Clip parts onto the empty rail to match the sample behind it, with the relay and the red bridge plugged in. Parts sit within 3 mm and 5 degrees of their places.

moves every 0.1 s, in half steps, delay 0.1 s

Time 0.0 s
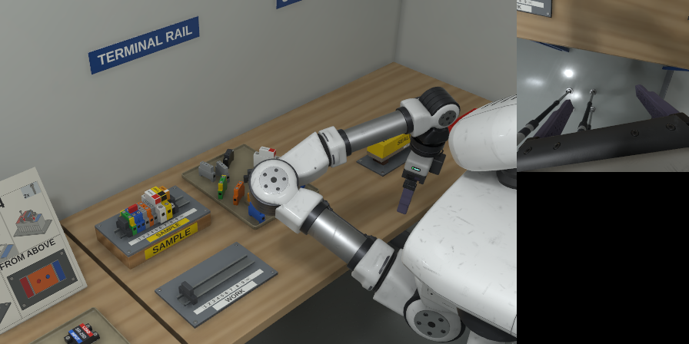C534 R582718546490599511543494590110e506683507

hold
R502484503493508487500e492498486
R506456505484522467500e481506474
R503434508478532452500e474514467
R499428508477536445500e475532479
R492428506483536443500e478532479
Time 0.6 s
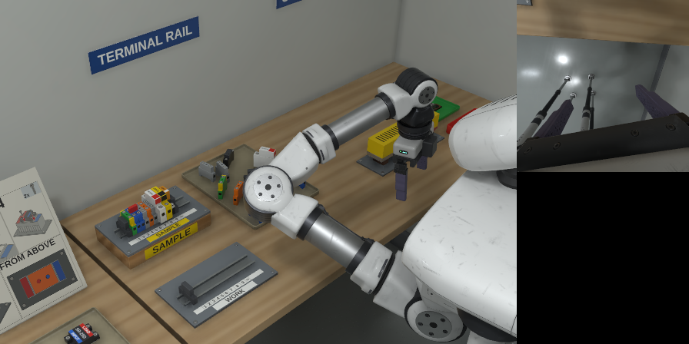C534 R583709548514599500555492583110e504684503

R485428503488536442460e479550491
R476428500495536442460e479550488
R470430499500536441460e484552494
R462432498505536442460e486558498
R456432494508536443468
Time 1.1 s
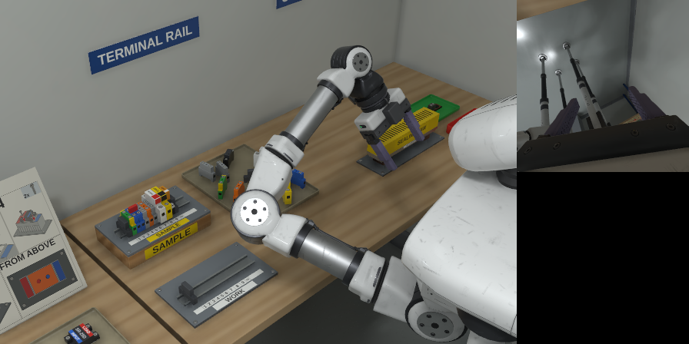C534 R577690548558580482568465564080e499695500

R451436491511534443500
R446438487514532441500
R442442485518530440500
R438444483522530442500
R436446480523528444500
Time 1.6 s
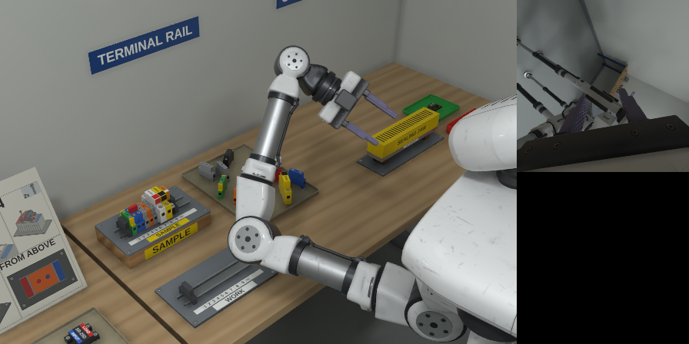C534 R564675545584546470554425538055e498712503

R432450475526526444500
R427454471528524443500
R426458469531524443500
R425462465533522444500
R426464462535522445500
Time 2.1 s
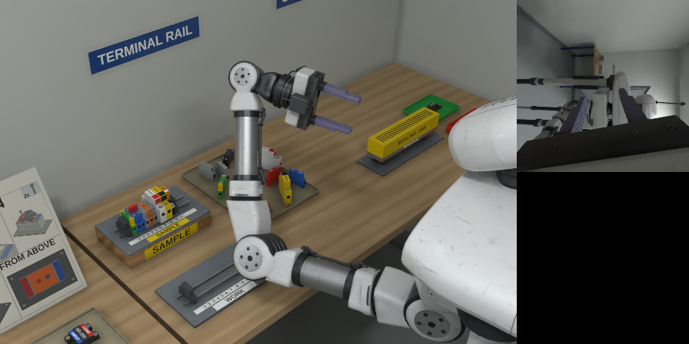C534 R546662539590511457516402507055e500725506

R422468457535520445500
R423472455536520444500
R423476452536518444500e525534524
R424480449537518446500e529530531
R423484445539518448500
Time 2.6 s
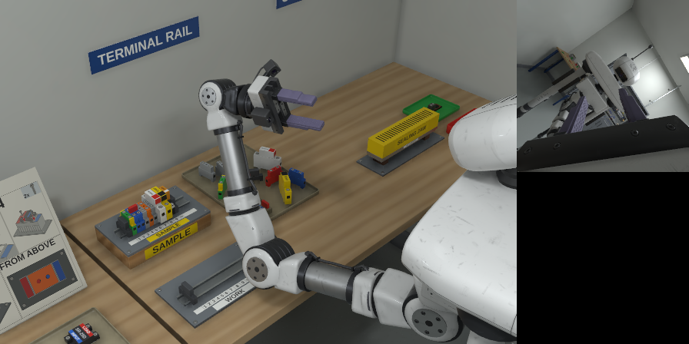C534 R527655527581485443467408477055e505734511

R423488442540518446500
R424492439540518446500
R426496435540518446500
R428500434541520448500
R428506431541520448500
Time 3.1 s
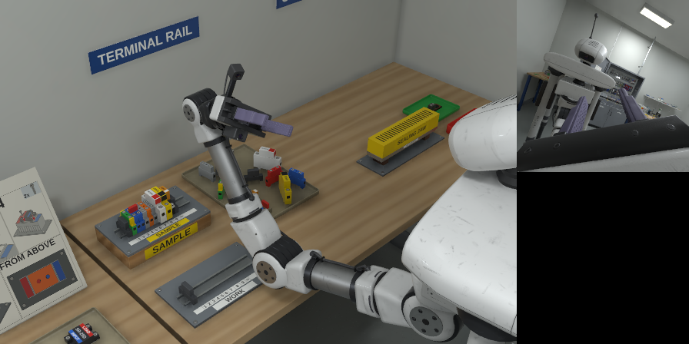C534 R507653512561475425427446458055e510738516

R428512431541522451500
R430516430541524451500
R431520431541526451500
R432526433541528451500
R432534433540530454500
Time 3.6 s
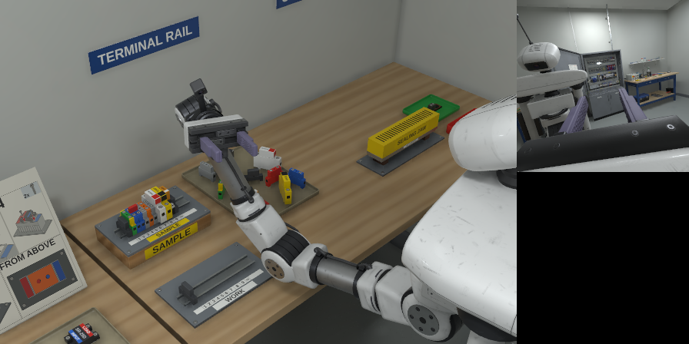C534 R491656496538483409408493463055e515739521

R433540435542532455500
R435546441540534456500
R436550445541536458500
R437556450541540461500
R438560456540542464500
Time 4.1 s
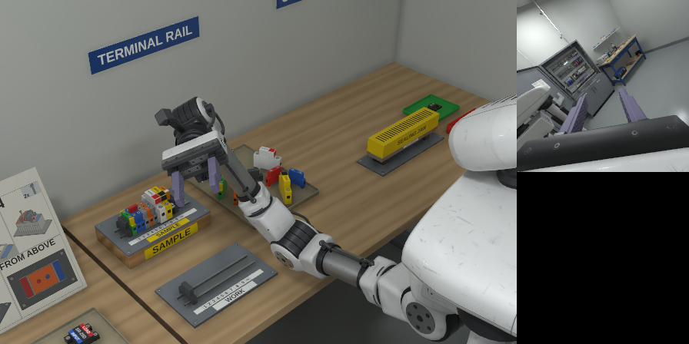C534 R472668480506510401409542499055e520736527

R440568464539546465500
R440572472540548466500
R456556483531536478500
R480526492516518491500e504492505
hold
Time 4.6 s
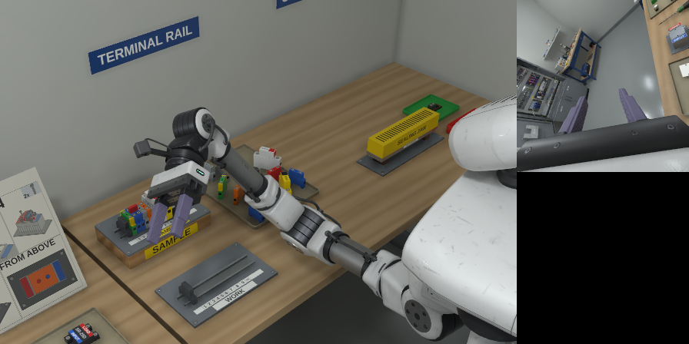C534 R459683472481540410429558541055e525731533

hold
R502498499500500500500
hold
hold
hold
R496506498503504498500
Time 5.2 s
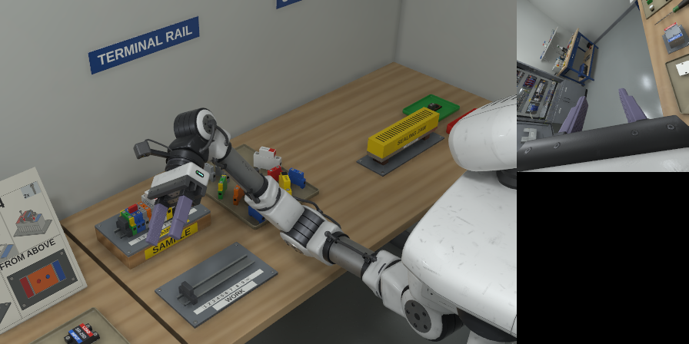C534 R459684472479541411431558544055e525731533

R489520495509510496500
R479540495519520492500
R472558498526532488500
R465576503535542487500
R461590511541550488500
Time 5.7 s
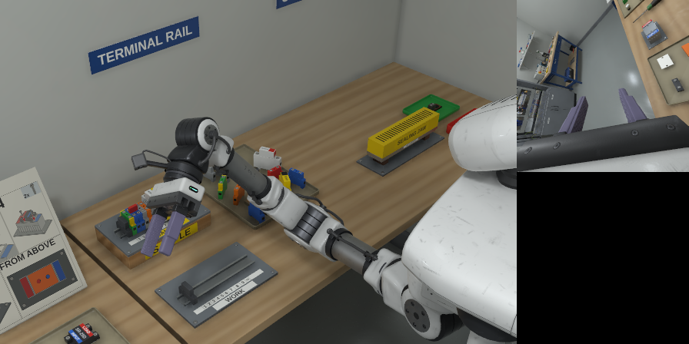C534 R454693471468555423444554562055e527730535

R459598522544556493500
R464600536543560498500
R471596545542560504500e542478527
R480590551540558511500e543474526
R489580550537552518500e546476526
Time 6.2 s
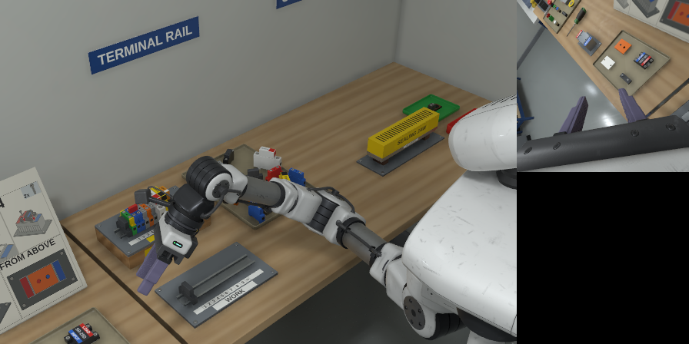C534 R445717479443576470486526595055e535725541

R501568546534544523500e546478523
R508554539528534525500e544476520
R514544529520526525500e542478517
R517536520515518524500e537486513
R518528512511512519500e530488511
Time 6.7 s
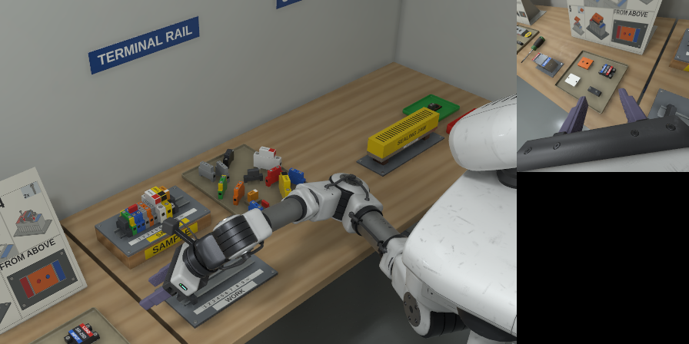C534 R446732488425565510515503599055e547719547

R515518507508508514500e524488510
R510510503504504509500e512494503
R506506501e506500501
Re504498502
hold
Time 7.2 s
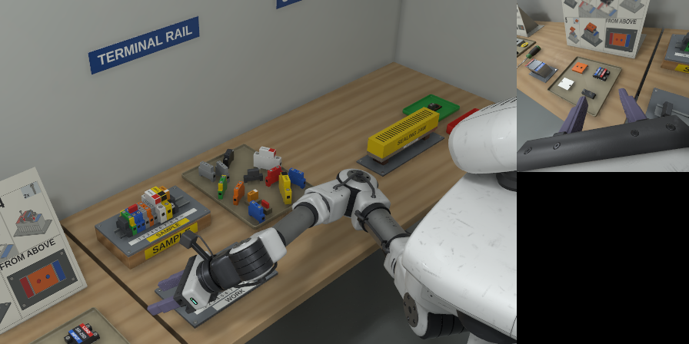C534 R449736490420557516520500598055e552718549

hold
hold
hold
B501498500
B502495500
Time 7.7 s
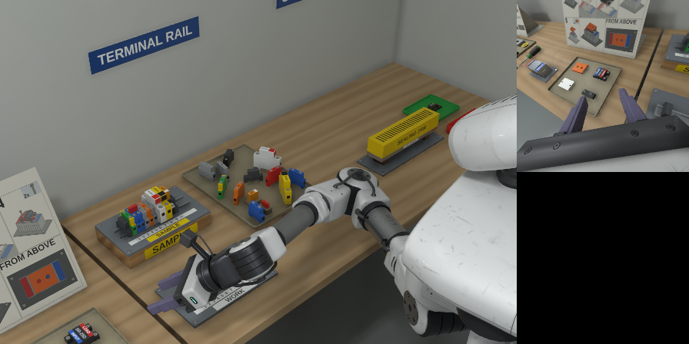C534 R449736490420557516520500598055e552717549

B503491500
B503488500
B504484500
B506481500
B507478500
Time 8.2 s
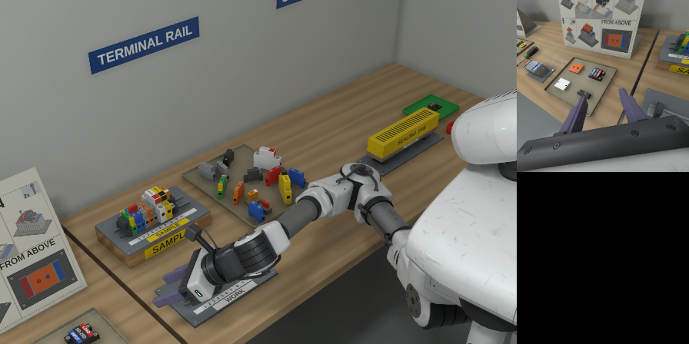C534 R451736495420557516520500598055e554717553

B508475500
B509471500
B510468500
B511466500
B512464501
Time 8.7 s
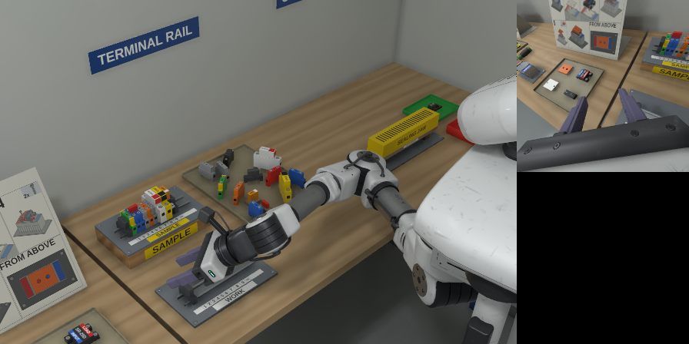C534 R456736507420557516520500598055e559717566

B512462501
B513459500
B513457500
B514455500
B514454500
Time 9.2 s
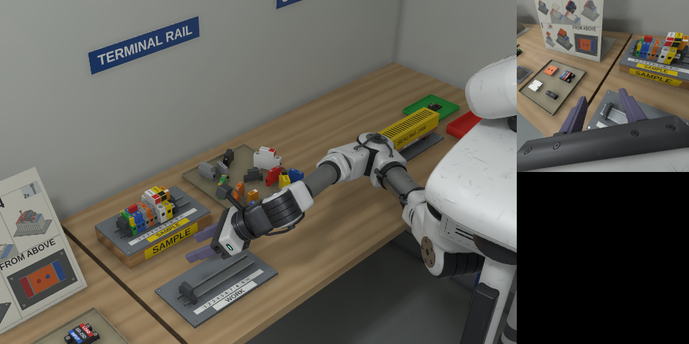C534 R464736526420557516520500598055e567717585

B515453500
B515453500
B515452500
B515452500
B515451501
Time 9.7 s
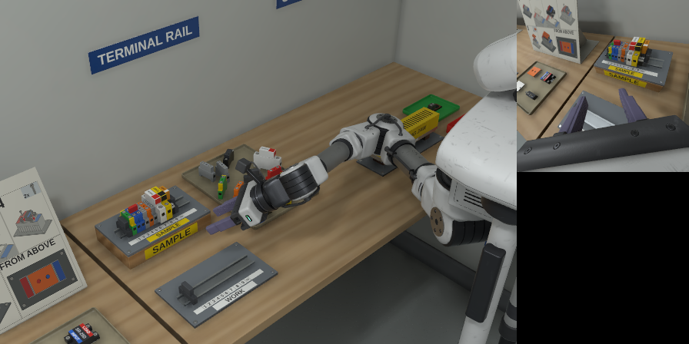C534 R474736551420557516520500598055e577717608

B515451501
B515451500
B515453500
B515454500
B514455500
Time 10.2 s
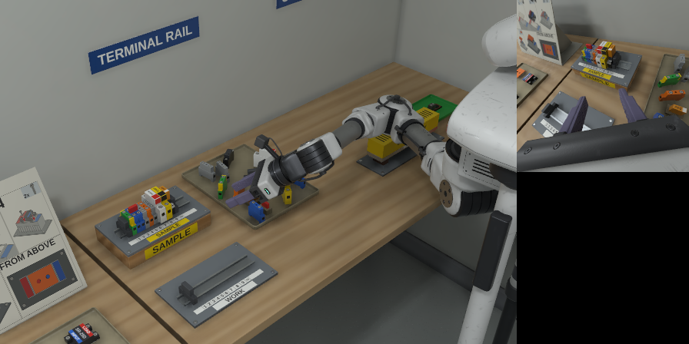C534 R483736572420557516519500598055e586717632

B514456500
B513457500
R500500500 B513459501
B512462500
B511465500
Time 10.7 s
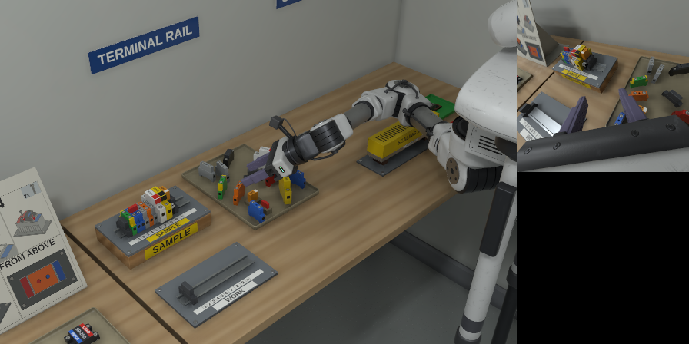C534 R493736595420557516519500598055e595717653

B510467500
B510469501
B509472500
B508475500
B507479500
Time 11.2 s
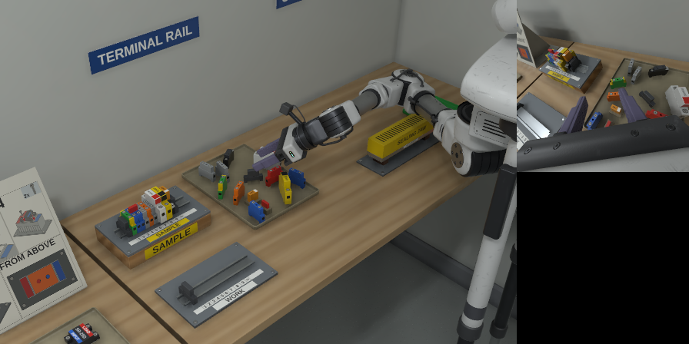C534 R499736611420558516519500598055e601717669

B506482500
B504485500
B503488500
B502492500
hold
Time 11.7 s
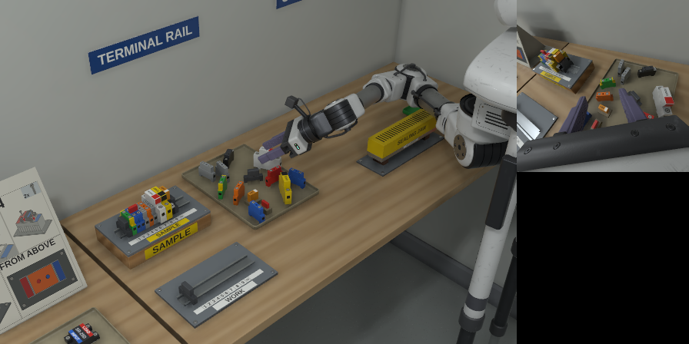C534 R502736618420557516519500598055e605717677

hold
hold
hold
hold
R477512506
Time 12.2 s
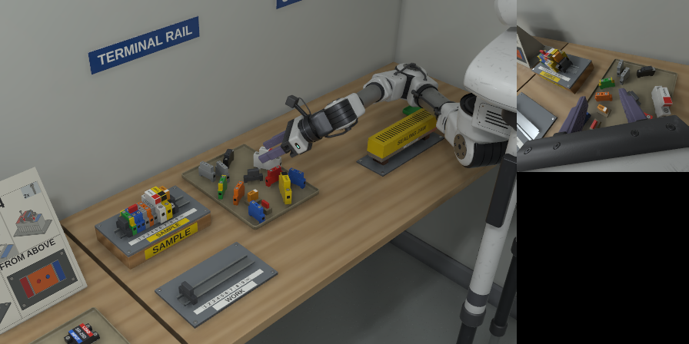C534 R502736618420557516519500598055e605717678

R454526511
R433540516
R425544519500502503500
R424546518501502504500
R428546517
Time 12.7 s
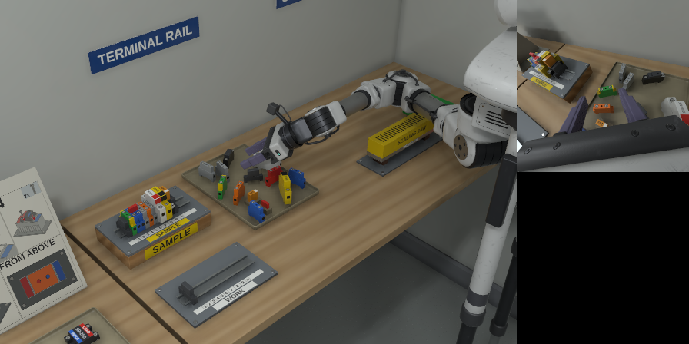C534 R489744622419557517520500598055e600721676

R446542514
R463536510e484512492
R482522506e491508494
Re500504500
hold
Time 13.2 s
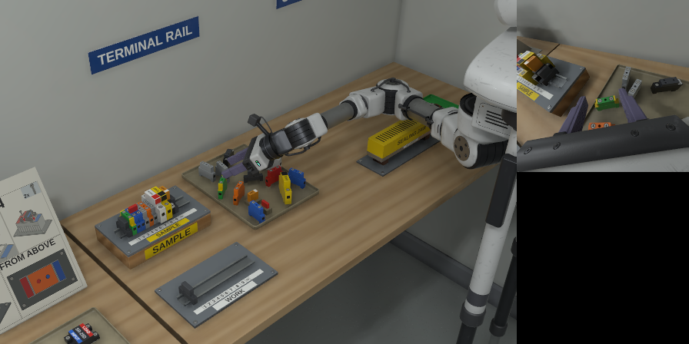C534 R478752625419556517520500598055e594726673

hold
R494522499
R490544500498502501500
R487554502
R490544503
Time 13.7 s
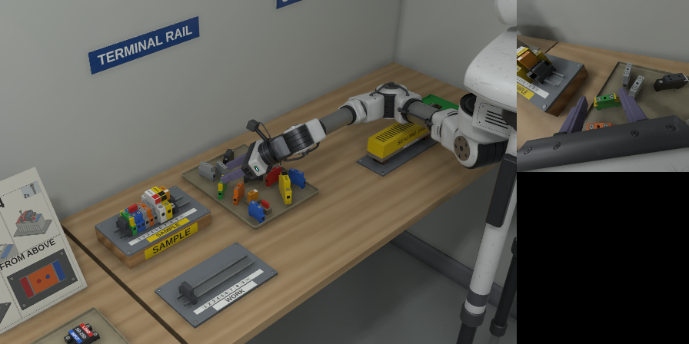C534 R477756625419556517521500598055e594729672

R494530502
R496518501
Re501498502
hold
R500500500
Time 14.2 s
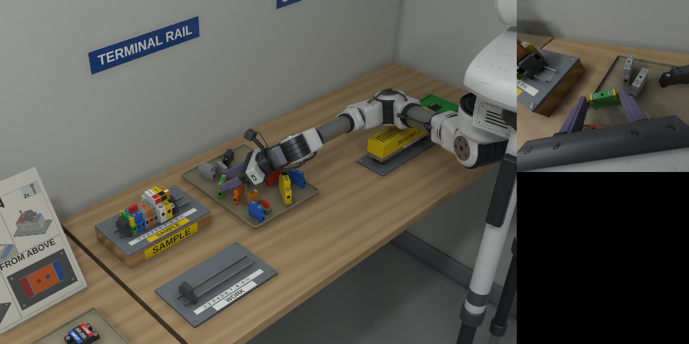C534 R475763625419556517521501598055e593733671

R500500500500500500460
R500500500500500500460
R500500500500500500460
R500500500500500500460
R500500500500500500490
R500500500500500500490
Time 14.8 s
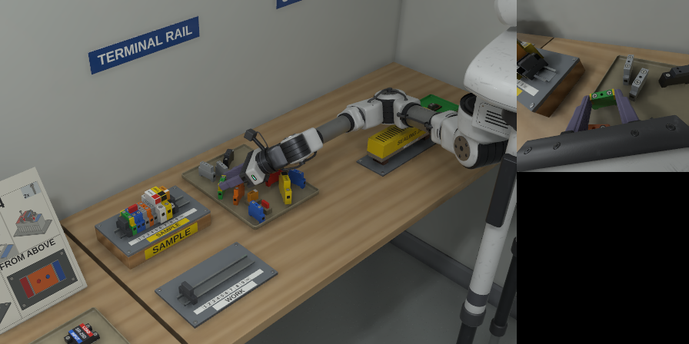C534 R476763625419556517521501598041e593733671

R500500500500500500490
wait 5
R500470497
R499442488500498500500
R496428456500492500500
R491438423500482500500e465462489
R490456397500472500500e457464482
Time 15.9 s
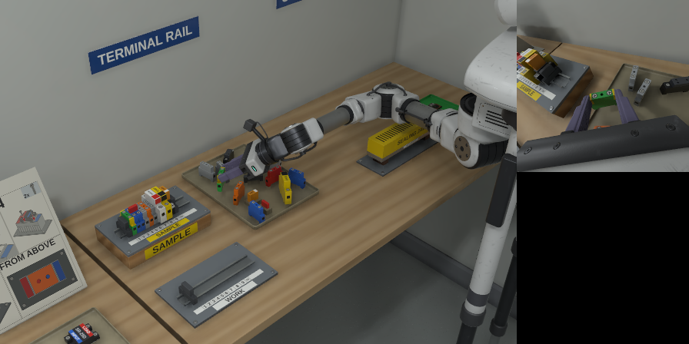C534 R475753620418556514517501598041e591728671

R490474387500466500500
R491486381500464500500
R491494381500462500500
R491500381500462500500
R491502381500462500500e458494469
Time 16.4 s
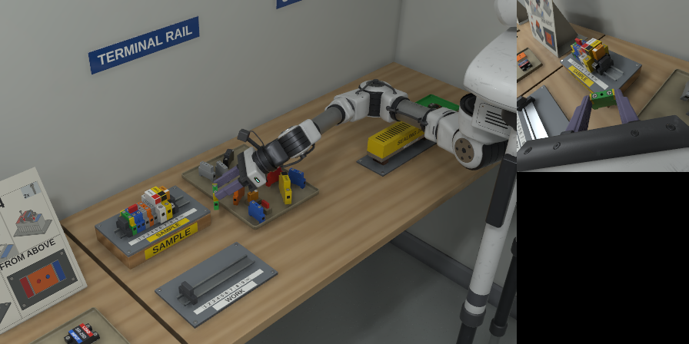C534 R473748591418556490488500599041e580723665

R491502381500462500500e455490466
R492502383498462501500e455488461
R493504381498462501500e451488456
R493502381500462500500
R492506383500462500500
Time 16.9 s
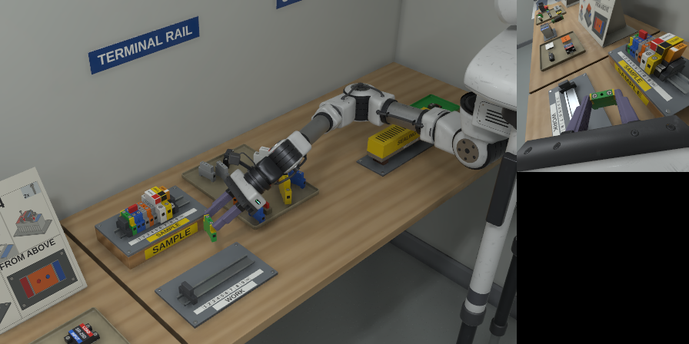C534 R471749561425556463456500590041e569721656

R487508386500464500500
R483522391500468500500
R477532400500474500500
R473538425
R475536452500494500500e476516456
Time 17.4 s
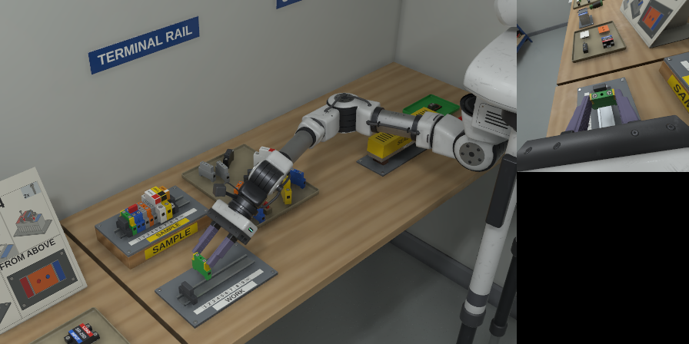C534 R466753533438556445433500574041e556720640

R485524479e488510477
Re497502492
hold
hold
hold
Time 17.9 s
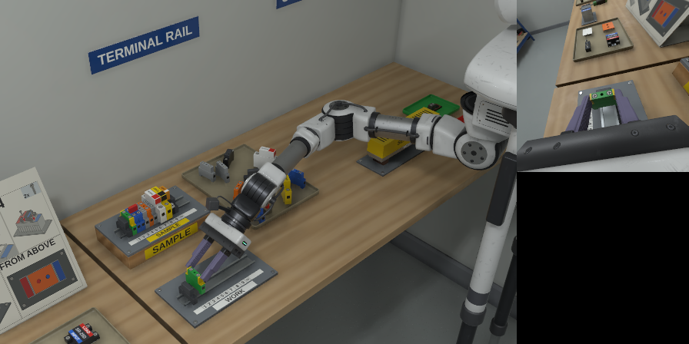C534 R464757529439556444432500574041e553722634

R492510496498502501500
R486518491
R489524491
R496522495
R500528500
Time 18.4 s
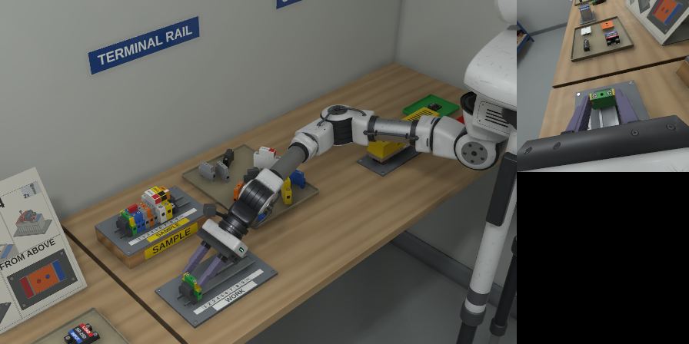C534 R462761528438555444433500574041e552724632

R500532500
R500538500500500497500
hold
R499526498
R500514500
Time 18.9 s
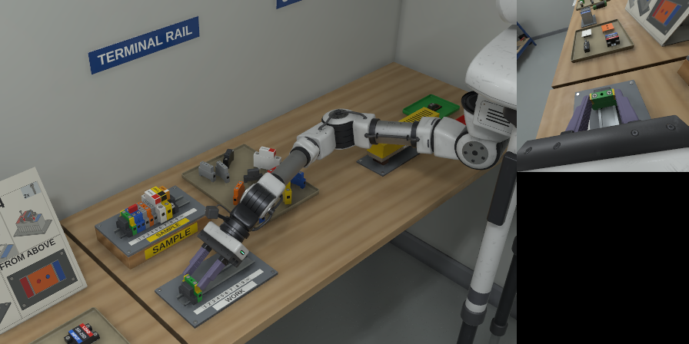C534 R462762528437552443433500574041e553728632

R500502500e493476497
R500492500
R500490500
hold
hold
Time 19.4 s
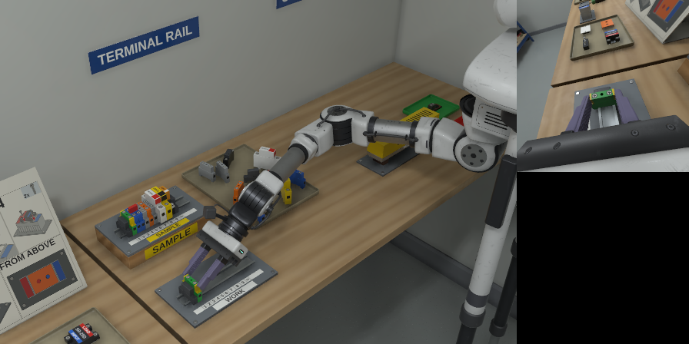C534 R462762528439556444433501574041e552725632

hold
R500496500498500501514
R500500500
hold
hold
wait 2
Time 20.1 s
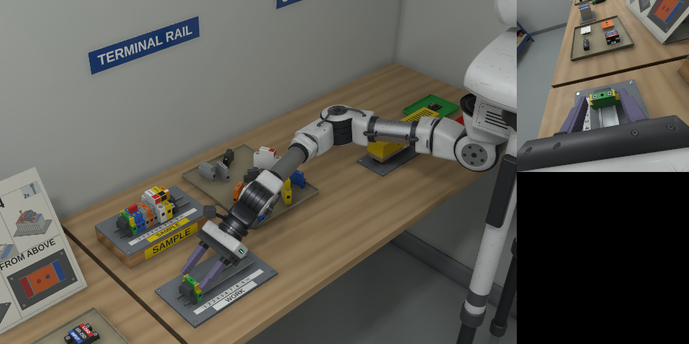C534 R462761527438555444433501574055e552724632

hold
hold
hold
R514478517
R532458538
R549452571502498499500
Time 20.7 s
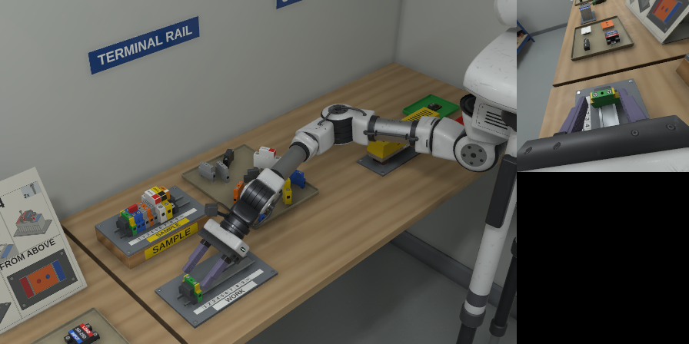C534 R463759529438555444433501574055e553724633

R562466593503496498500
R566478608502494496500e573468598
R569488613502492496500
R567496614502492496500
R567496614503492498500
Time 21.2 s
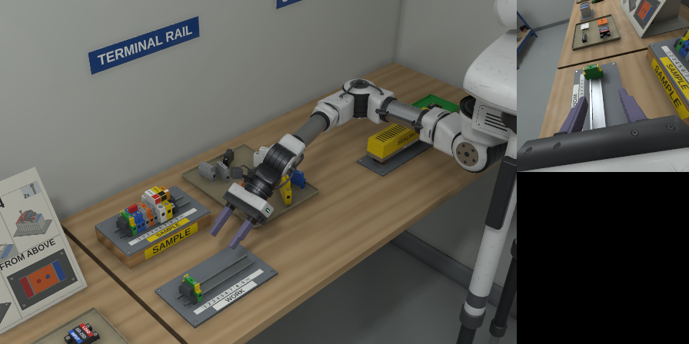C534 R479752554442557442430501571055e568717655

R567498614503492498500
R567496614502490496500
R567498614502490496500
R567498614504492495500
R567498614505492496500
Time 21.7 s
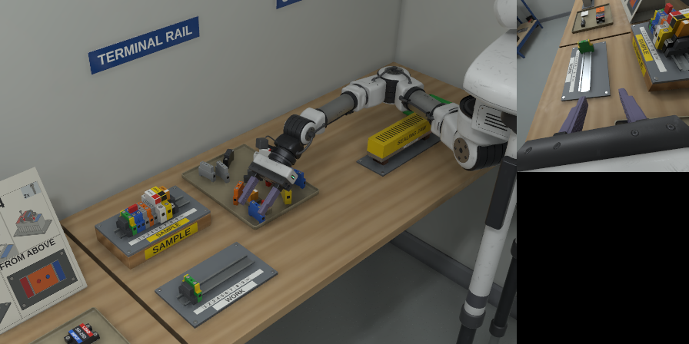C534 R496751583447560440425500567055e594717674

R567496614503490498500
R567496617503490498500
R569498616502492496500
R567498614502492496500
R566498612503492498500
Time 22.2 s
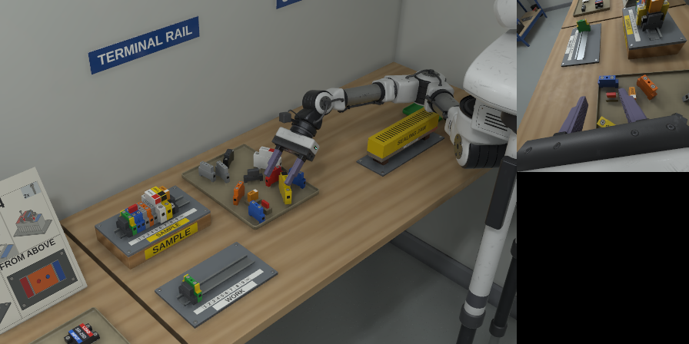C534 R513751611452563439421500562055e621724681

R563498612503492498500
R559500603
R546510580
R530518555
R513516528
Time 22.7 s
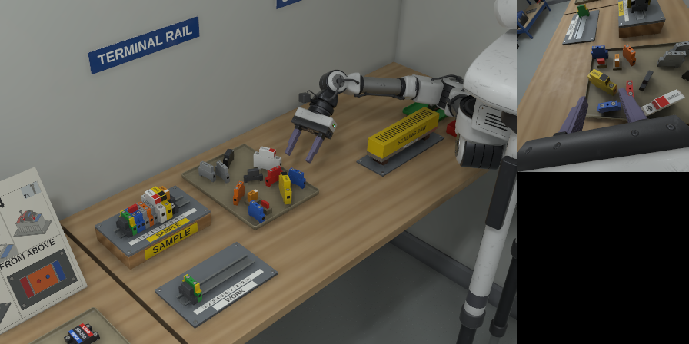C534 R527751635455564438419500558055e640729681

R504508509502498499500
hold
hold
hold
R496522495500502500500
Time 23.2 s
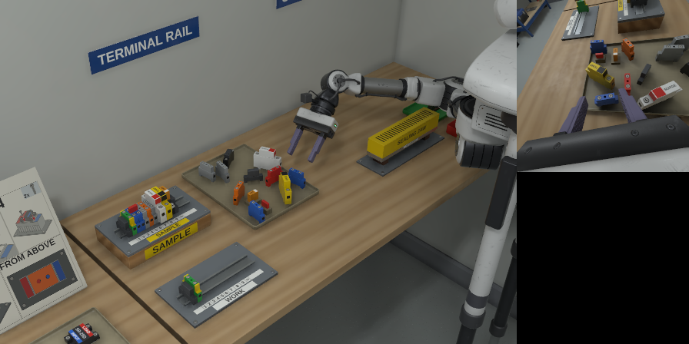C534 R528753638456565438418500558055e642730681

R493546490501506502500
R493554487
R495546489
R495530494
R496518495
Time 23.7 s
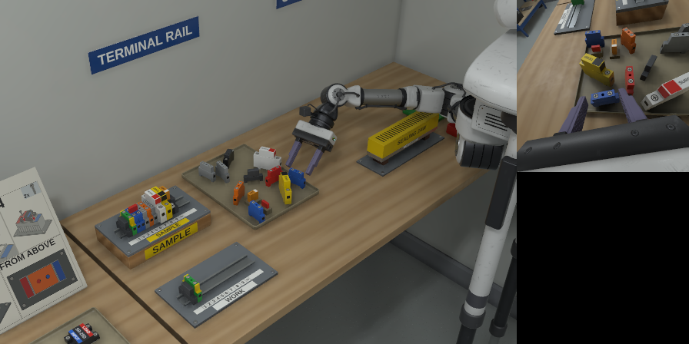C534 R527763635454565439420499560055e642735680

R497508500
hold
hold
R501500502500500500460
R501500502500500500460
R500500500500500500460
